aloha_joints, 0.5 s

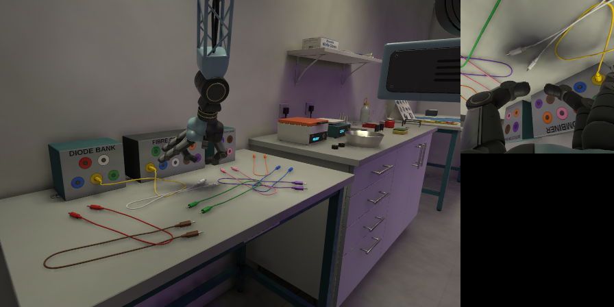R joints -36 57 -28 114 -39 -6 21, 723 76 81, 38 -20 -90, 71 69 14, 24, tips 0 -25 158, 30 125 157, 0 22 160, -30 125 157. Torso joints 709. Camera 67 702 330, 62 -74 -24, -76 -65 2
[-0.633, 1.000, -0.486, 1.986, -0.685, -0.098, 0.361, 0.16, 0.000, -0.025, 0.158, 0.030, 0.125, 0.157, 0.000, 0.022, 0.160, -0.030, 0.125, 0.157, 0.709]

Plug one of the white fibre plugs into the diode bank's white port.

[-0.608, 1.110, -0.430, 1.871, -0.649, 0.025, 0.398, 0.15, 0.000, -0.025, 0.158, 0.030, 0.125, 0.157, 0.000, 0.023, 0.160, -0.030, 0.124, 0.157, 0.709]
